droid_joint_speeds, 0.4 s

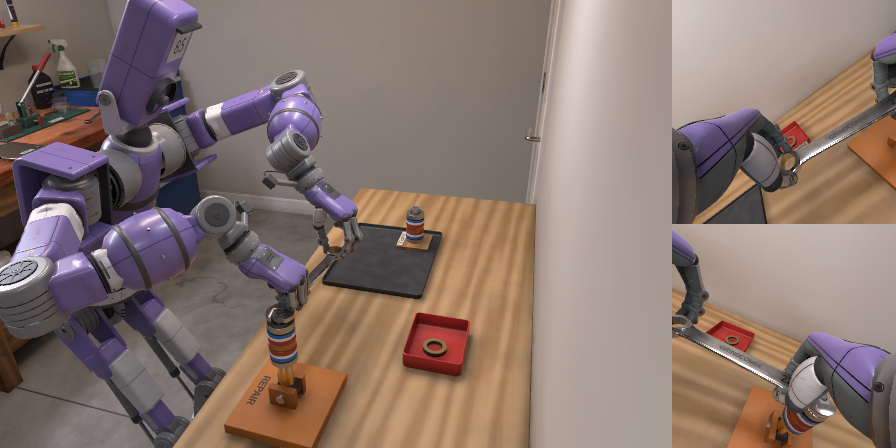R joints 104 65 -73 122 -123 72 -110, 523 -207 198, 9 18 -98, 99 -14 7, 0, tips 17 35 122, 17 48 122, 7 45 63, -10 44 56. L joints 136 21 -106 102 68 -65 83, 545 -32 223, 4 -6 -100, -99 14 -5, 25, tips 15 -24 125, 23 -64 125, 7 -64 124, -10 -43 55. Torso joints 443. Base. Camera 863 -952 775, -29 84 -45, 95 31 -4

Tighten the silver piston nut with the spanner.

[0.03, -0.25, -0.02, -0.07, -0.28, 0.55, 0.67, 1.00, 0.000, 0.000, 0.000, 0.000, 0.000, 0.000, 0.000, 0.000, 0.000, 0.000, 0.000, 0.000, -0.27, -0.16, 0.16, -0.84, 0.45, 0.51, -1.40, 0.89, 0.000, 0.000, 0.000, 0.000, 0.000, 0.000, 0.000, 0.000, 0.000, 0.000, 0.000, 0.000, 0.000, 0.000, 0.000, 0.000]
